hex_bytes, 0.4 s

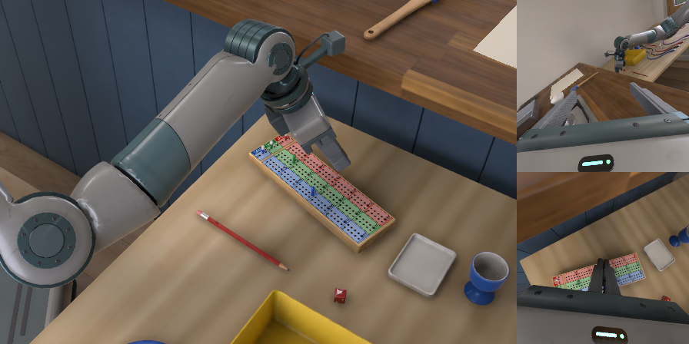R 131 731 725, 48 87 14, 28 0 -96, 3. L -47 478 1104, 50 29 -82, -85 34 -40, 128. Camera 797, 1 72 69, 100 -1 0

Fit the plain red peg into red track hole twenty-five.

8C0A2689E800800800FF7800800800800800800000
